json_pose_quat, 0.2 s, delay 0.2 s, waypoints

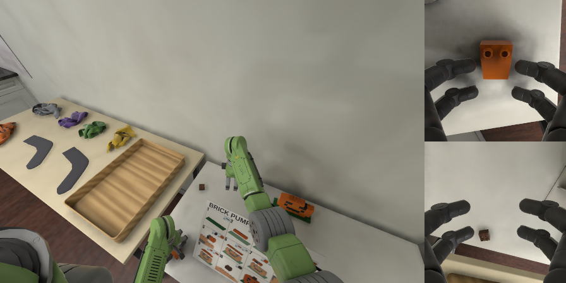R 594 -24 906, 1 -1 -100, -100 -1 -1, 54, tips 18 -35 135, 18 35 135, -18 35 135, -18 -35 136. L 304 213 748, 0 0 -100, -81 58 0, 41, tips 19 28 132, 18 -29 132, -18 -28 132, -18 29 132. Base. Camera 115 11 1626, 72 9 -69, 13 -99 0
{"right": {"position": [0.594, -0.024, 0.906], "rotation": [0.002, -0.711, 0.703, -0.008], "gripper": 0.054, "thumb": [0.018, -0.035, 0.135], "index": [0.018, 0.035, 0.135], "middle": [-0.018, 0.035, 0.135], "ring": [-0.018, -0.035, 0.136]}, "left": {"position": [0.304, 0.213, 0.748], "rotation": [0.001, 0.456, -0.890, -0.001], "gripper": 0.041, "thumb": [0.019, 0.028, 0.132], "index": [0.018, -0.029, 0.132], "middle": [-0.018, -0.028, 0.132], "ring": [-0.018, 0.029, 0.132]}, "base": [0.000, 0.000, 0.000]}

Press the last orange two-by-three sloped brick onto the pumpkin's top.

{"right": {"thumb": [0.019, -0.035, 0.135], "middle": [-0.018, 0.036, 0.135]}, "left": {"position": [0.305, 0.213, 0.743], "rotation": [0.003, 0.461, -0.887, -0.001], "gripper": 0.019, "thumb": [0.019, 0.019, 0.130], "index": [0.018, -0.015, 0.130], "middle": [-0.018, -0.014, 0.130], "ring": [-0.018, 0.014, 0.131]}}
